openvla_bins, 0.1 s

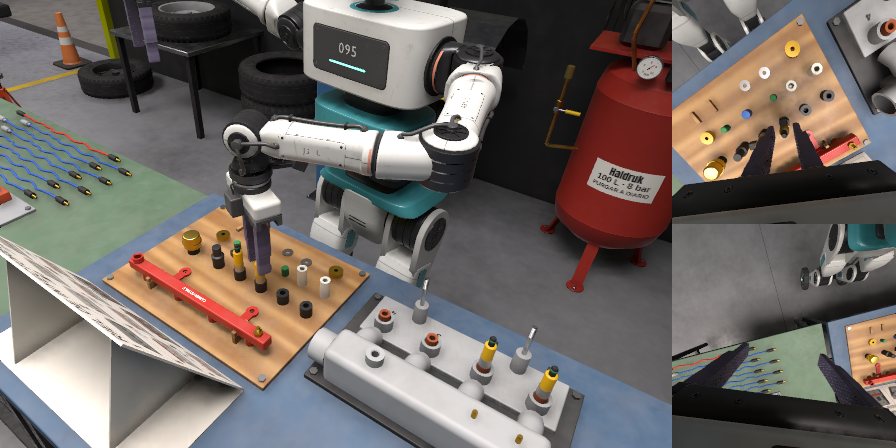R -453 -418 1112, -3 81 59, 54 51 -67, 128. L -144 69 870, -3 80 60, 51 53 -68, 34. Base. Camera 651, 4 -80 -60

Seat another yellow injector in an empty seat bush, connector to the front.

128 128 128 128 128 128 255 128 131 131 128 128 128 67 128 128 128
